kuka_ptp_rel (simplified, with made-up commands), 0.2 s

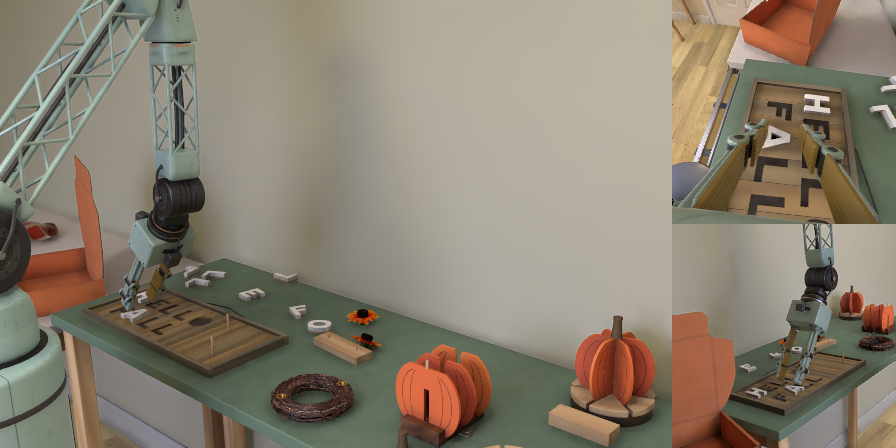R joints -12 43 140 106 36 -4, 515 296 66, 0 57 -82, 100 -2 -1, 55. Torso joints 222. Camera -456 -1296 760, 69 67 -28, 69 -73 -3

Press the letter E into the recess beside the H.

PTP_REL {A1 2.35, A2 -0.35, A3 -3.69, A4 -6.33, A5 -0.31, A6 7.31}
GRIP(54.9)
